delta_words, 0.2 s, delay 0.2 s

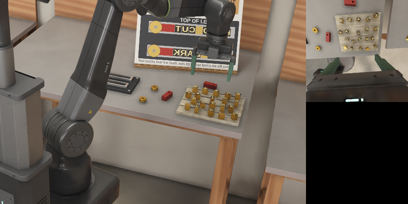R 251 785 1508, 0 100 0, 97 0 -25, 110. Camera 1800, 4 52 86, 100 -7 0

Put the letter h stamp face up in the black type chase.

R right 13 down 8 near 2 ccw 1
